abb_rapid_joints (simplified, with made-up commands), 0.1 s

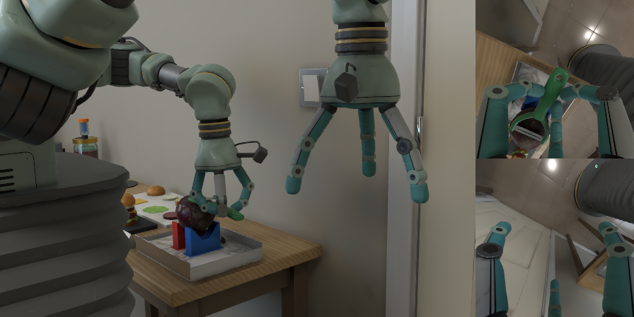R joints -25 131 20 118 -82 76 106, 397 -349 250, 0 0 -100, 0 100 0, 142, tips 0 -82 147, 71 41 147, -71 41 147. L joints 96 18 -103 106 -116 89 -64, 453 18 116, 3 -6 -100, -57 -82 3, 21, tips 0 17 131, 22 -13 133, -12 -4 130. Torso joints 357. Base. Camera -84 -739 386, 60 78 -17, 79 -61 -3
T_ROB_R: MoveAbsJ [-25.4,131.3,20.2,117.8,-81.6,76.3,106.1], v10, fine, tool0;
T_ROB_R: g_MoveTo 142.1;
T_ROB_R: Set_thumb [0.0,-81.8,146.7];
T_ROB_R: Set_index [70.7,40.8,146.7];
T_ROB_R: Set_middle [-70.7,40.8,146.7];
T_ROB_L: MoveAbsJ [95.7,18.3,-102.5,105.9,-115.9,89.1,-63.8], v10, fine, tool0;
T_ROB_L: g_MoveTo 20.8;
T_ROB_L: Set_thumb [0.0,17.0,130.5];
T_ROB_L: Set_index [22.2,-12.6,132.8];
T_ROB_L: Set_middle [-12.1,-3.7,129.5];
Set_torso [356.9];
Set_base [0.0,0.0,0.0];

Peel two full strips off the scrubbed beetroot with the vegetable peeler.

T_ROB_L: MoveAbsJ [97.2,9.2,-109.0,100.0,-117.1,94.9,-64.7], v400, fine, tool0;
T_ROB_L: g_MoveTo 5.9;
T_ROB_L: Set_thumb [0.0,13.7,127.4];
T_ROB_L: Set_index [11.2,-6.3,126.0];
T_ROB_L: Set_middle [-9.7,-7.7,130.7];
Set_base [-0.1,0.2,0.0];
